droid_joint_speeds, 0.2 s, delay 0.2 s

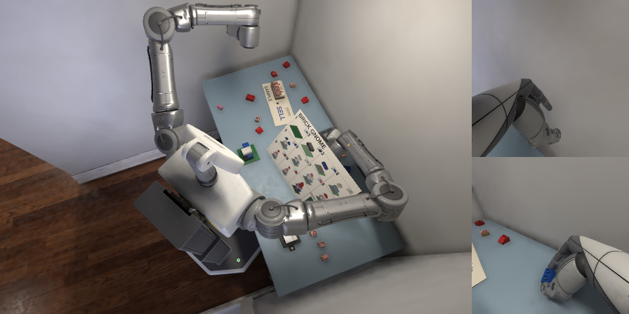R joints 76 62 -92 99 -138 28 -69, 678 -154 793, 12 56 -82, 98 -20 0, 16, tips 15 28 134, 16 75 135, 7 47 80, -11 44 71. L joints 131 65 -124 94 -111 88 -11, 700 391 1164, 76 21 -61, 27 -96 -1, 26, tips 14 -22 134, 16 -80 136, 7 -47 80, -11 -44 71. Torso joints 622. Base. Camera -63 -272 1959, 28 30 -91, 65 -76 -5

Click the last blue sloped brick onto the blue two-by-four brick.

[0.00, 0.00, 0.00, 0.00, 0.00, 0.00, 0.00, 1.00, 0.006, 0.045, -0.011, 0.006, -0.045, -0.011, 0.000, 0.000, -0.010, 0.000, 0.000, -0.011, 0.00, 0.00, 0.00, 0.00, 0.00, 0.00, 0.00, 0.76, 0.000, 0.000, 0.000, 0.000, 0.000, 0.000, 0.000, 0.000, 0.000, 0.000, 0.000, 0.000, 0.000, 0.000, 0.000, 0.00]
